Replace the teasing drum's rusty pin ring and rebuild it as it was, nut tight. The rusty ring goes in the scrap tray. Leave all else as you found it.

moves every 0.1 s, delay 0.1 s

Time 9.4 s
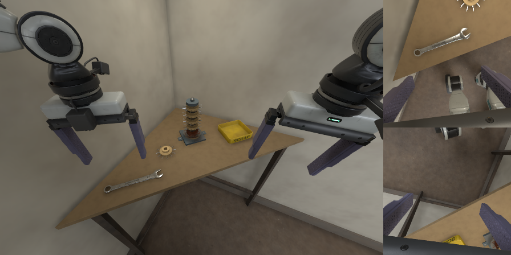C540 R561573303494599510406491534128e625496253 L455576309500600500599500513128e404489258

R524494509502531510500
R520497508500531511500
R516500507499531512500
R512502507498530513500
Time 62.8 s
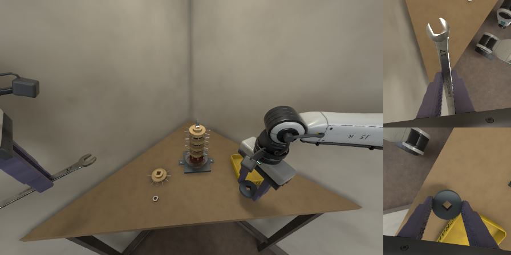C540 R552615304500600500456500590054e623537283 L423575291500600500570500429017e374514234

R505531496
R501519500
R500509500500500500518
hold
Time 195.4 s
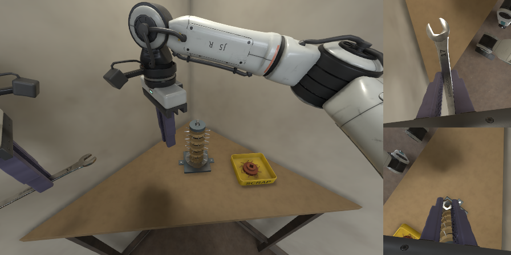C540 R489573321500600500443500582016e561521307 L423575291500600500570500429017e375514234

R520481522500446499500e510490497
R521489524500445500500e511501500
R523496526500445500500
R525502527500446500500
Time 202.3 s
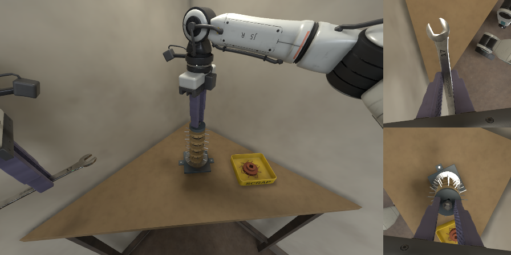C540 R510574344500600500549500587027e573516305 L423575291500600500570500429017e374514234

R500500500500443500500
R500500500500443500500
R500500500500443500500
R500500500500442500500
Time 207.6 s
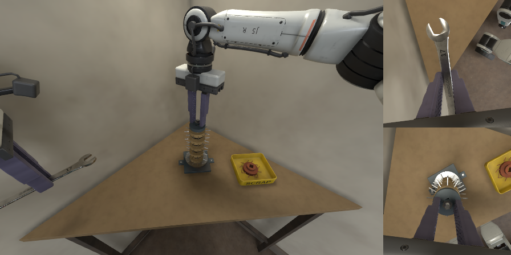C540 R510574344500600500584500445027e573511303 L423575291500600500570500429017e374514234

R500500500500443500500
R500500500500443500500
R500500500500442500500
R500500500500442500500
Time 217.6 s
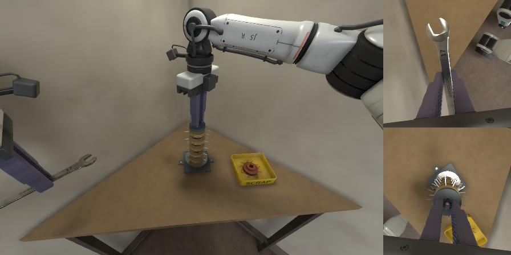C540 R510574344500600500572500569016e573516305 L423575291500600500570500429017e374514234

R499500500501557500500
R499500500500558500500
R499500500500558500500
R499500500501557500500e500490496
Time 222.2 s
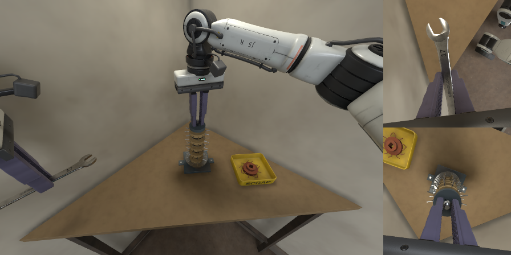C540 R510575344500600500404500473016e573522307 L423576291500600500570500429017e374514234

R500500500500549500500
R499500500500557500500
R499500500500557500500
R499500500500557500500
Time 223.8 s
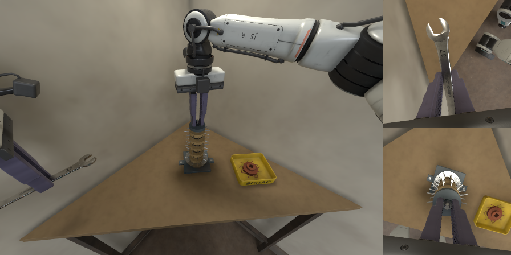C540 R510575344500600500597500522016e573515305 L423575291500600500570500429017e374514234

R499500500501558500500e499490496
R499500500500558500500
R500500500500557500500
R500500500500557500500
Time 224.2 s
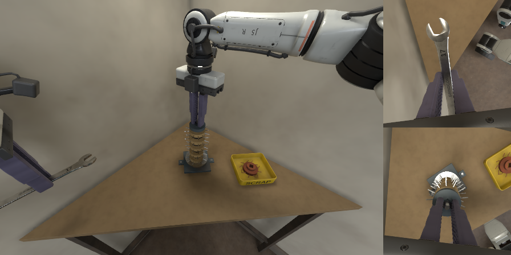C540 R510575344500600500573500431016e573511303 L423575291500600500570500429017e374514234

R500500500500557500500
R499500500500557500500
R500500500500554500500
R500500500500534500500
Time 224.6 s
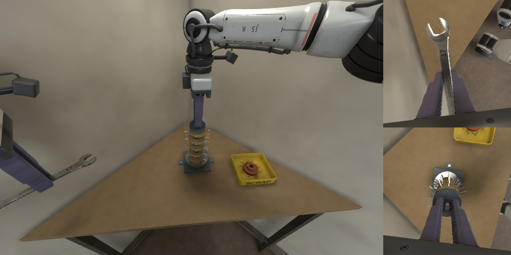C540 R510575344500600500495500400016e572508302 L423575291500600500570500429017e374513234

hold
hold
hold
R500500500500500500513 L510499501500498500500
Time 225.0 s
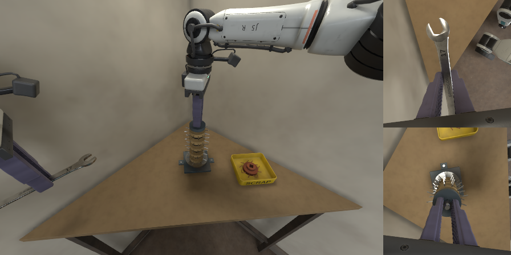C540 R510575344500600500476500403016e572507301 L423575291500600500570500429017e374513234

R500498500 L522498503500495500500
R500490500 L537498506500491500500
R503479500500498500540 L549498508500487499500e525472531
R519472503500491500538 L557496508500486499500e533468535
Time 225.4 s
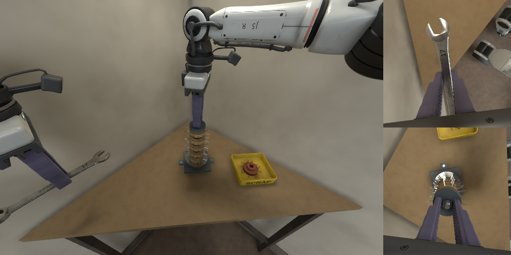C540 R510572344500600500476500403033e572507301 L435575293500600500577500436017e379509240

R539477507500483500500 L561496508501485499500e539471536
R550482511500478500500 L564497510500485499500e544475536
R551486510500477500500 L563496510500485499500e548478534
R540490507500481500500 L562496509500484499500e551481530
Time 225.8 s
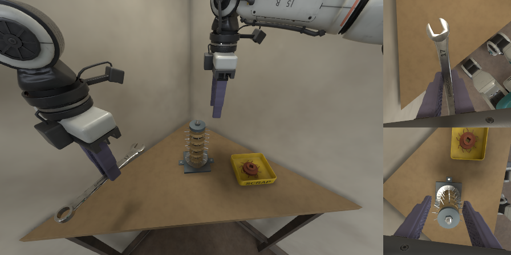C540 R524563347500600500498500400060e581504298 L458574296499600500588500453017e396496256

R527493505500487499500 L563497509501484499500e553484526
R513497503500493499500 L563497510501485499500e555488523
L562496510500485499500e556492519
L562496510500484499500e557496515
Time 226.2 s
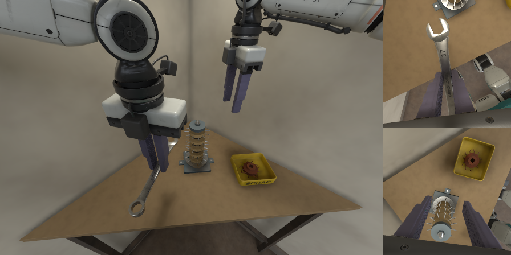C540 R537560349500600500519500402060e589505296 L486572300499600500597501475017e420489268

L560497511501485499500e556500512
L548501519501488499500e547506511
L532505528501491499500
L513507529501494499500
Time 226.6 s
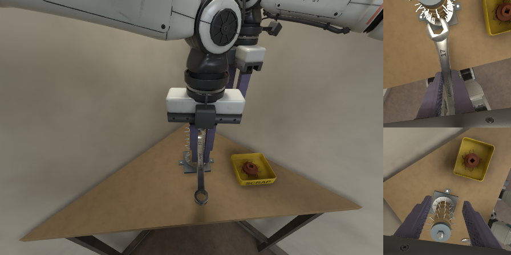C539 R537560349500600500519500402060e589505297 L512572307499600500600501498017e444489274

L499506524502498499500
L495503514
hold
hold
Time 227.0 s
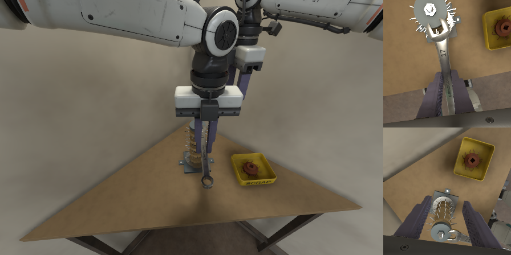C540 R537560349500600500519500402060e589505296 L513575315500600501600500501017e449493278

hold
L499500506
L498501512
L497502514500499500500
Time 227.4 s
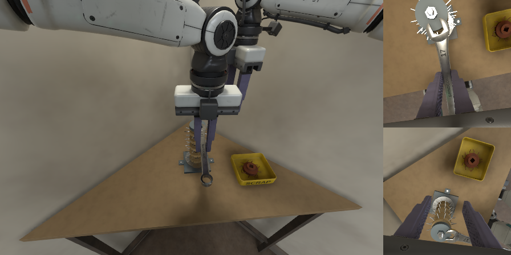C540 R537560349500600500519500402060e589505297 L513575317500600501600500501017e449494278

L496502513
L497502510
L497502507
L494501503500502501500e499499499
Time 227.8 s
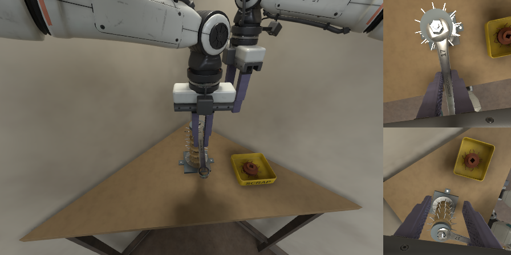C540 R537560349500600500519500402060e589505296 L512576322500600501600500502017e449496280

L491499501500505500500e494498499
L488499501500507500500e490499500
L484500501500509501500e489499500
L480500502500513502500
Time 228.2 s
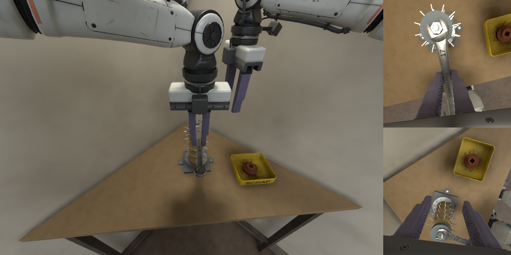C540 R537560349500600500519500402060e589505296 L510575322502600501600498495017e446496280

L478500503500515503500
L478500505500516503500
L478500505500516504500
L482500505
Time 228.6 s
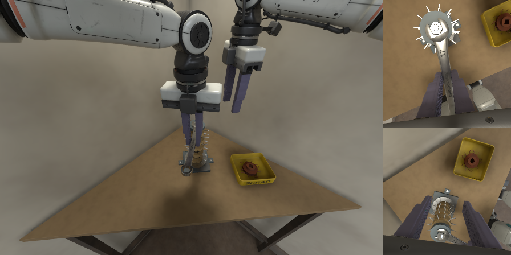C539 R537560349500600500519500402060e589505297 L506575323503600501597497477017e441497281

L485500504501505503500
L487500504501504503500
hold
hold
L492500503501499504500
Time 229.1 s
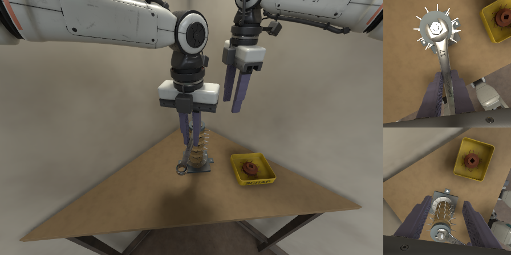C539 R537560349500600500519500402060e589505297 L505575323504600501596497472017e440498281

L496499501500496504500
L501499500500493503500
L505499499500491502500
L504500500500493501500
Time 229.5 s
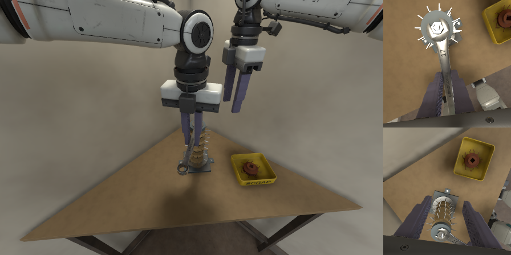C540 R537560349500600500519500402060e589505296 L506575323501600501597499477017e443498281

L502500499
L500499493e500494496
L501499486
L502498481
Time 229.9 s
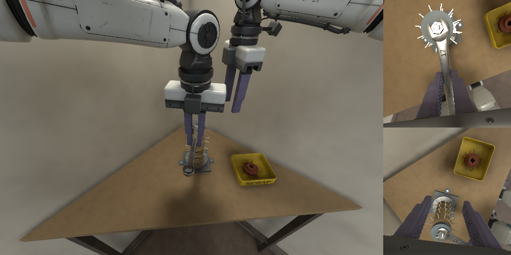C540 R537560349500600500519500402060e589505296 L507575322501600501598500482017e445496280

L502498483
L501499490
hold
hold
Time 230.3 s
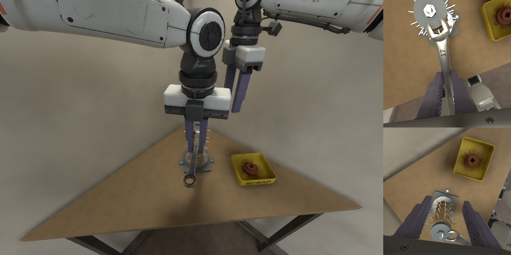C540 R537560349500600500519500402060e589505296 L508575315500600501598500483017e443494278

L498502491500502500500
L493505482500505500500
L476514482500514500500e474498496
L458524487499523500500e460506498
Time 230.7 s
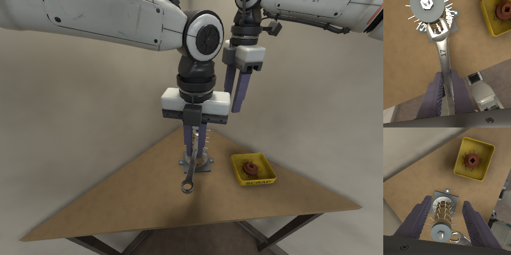C540 R537560349500600500519500402060e589505296 L507575312500600501598500481017e440493277

L448530490499529500500e451513498
L445532491499531501500e450518496
L444532490499531501500e451520492
L444532490499531501500e452520488
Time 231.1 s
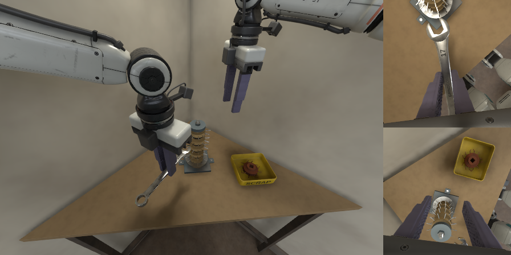C540 R537560349500600500519500402060e589505296 L486588306501600501581500442017e420498276

L444532490500531501500
L445531490500531501500
L445532490500531501500e459524477
L446533491500530501500e463524475
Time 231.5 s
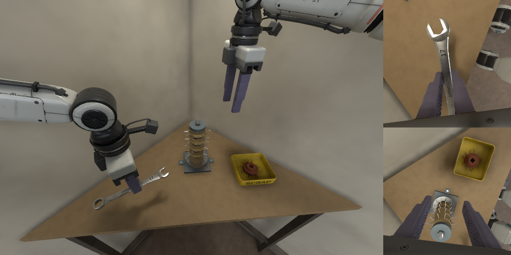C540 R537560349500600500519500402060e589505296 L461603302500600500546500411017e399508269

L456534493500525501500e467532479
L468536495500519500500e475537485
L483534497500510500500e485533493
L494528499500503499500e495522500
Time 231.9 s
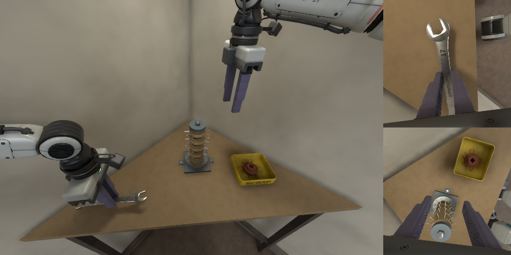C540 R537560349500600500519500402060e589505297 L441618299500600500509500400017e384522260

L500518500
L500509501501500500523
L500503500
hold
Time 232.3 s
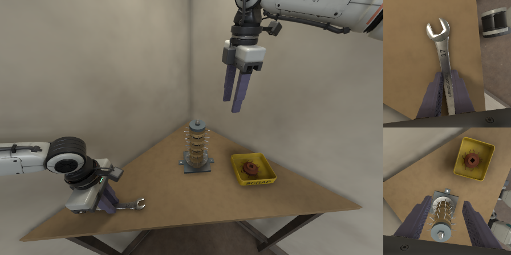C540 R537560349500600500519500402060e589505296 L440627299501600500506500400017e383528260

hold
L500500501
hold
hold
R504498493500500500520 L500491500
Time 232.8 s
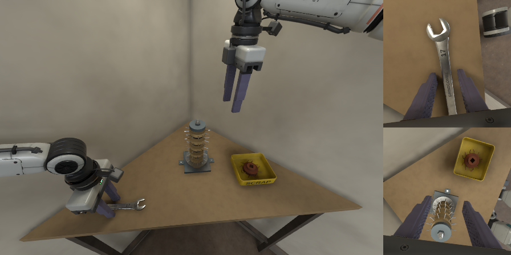C540 R537560349500600500519500402060e589505296 L440627299501600500506500400040e383528260

R508496485 L500480499500500500540
R512493475 L498467497
R515492467e528493482 L494458496
R518491463 L491454495
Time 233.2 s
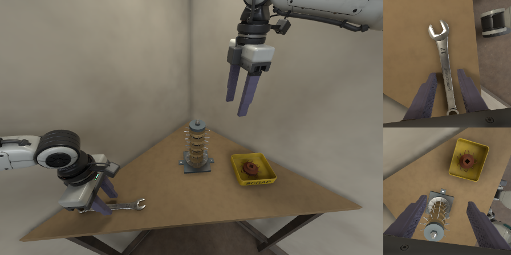C540 R540558343500600501519501402080e595504293 L439619298501600501506501400040e381525257

R519491462 L491454494
R518491463 L491455493e495485481
R517492465 L491457494
R513493472 L493465495
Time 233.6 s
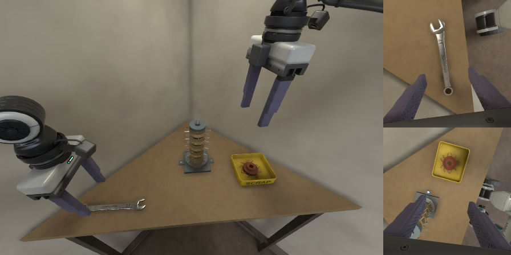C540 R548555327500600501519501402080e608503284 L435599296501600501506501400080e378519248

R509495481 L495477497
R504498490 L497489499
R501500497 L499497500
hold
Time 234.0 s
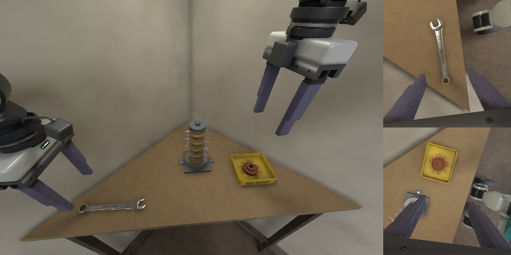C540 R552553318500600501519501402080e614503279 L433588294501600501506501400080e376517244

hold
hold
hold
hold
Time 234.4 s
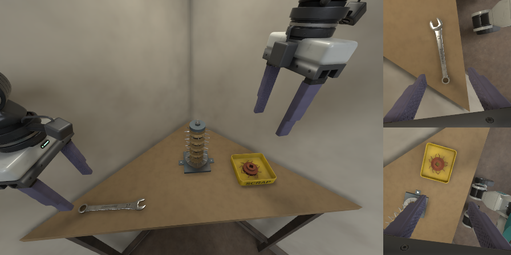C540 R552553318500600500519500402080e614503279 L433588294501600500506500400080e377517244

hold
hold
hold
hold
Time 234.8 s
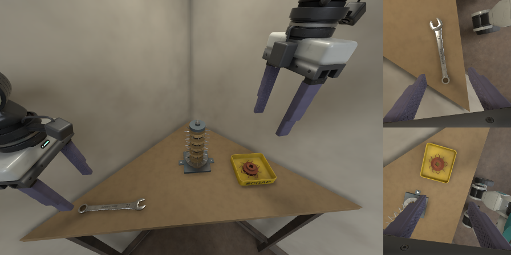C540 R552553318500600500519500402080e614503279 L433588294501600500506500400080e377517244

hold
hold
hold
hold
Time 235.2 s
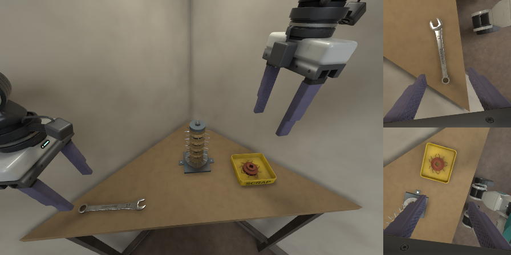C540 R552553318500600500519500402080e614503279 L433588294501600500506500400080e377517244

done
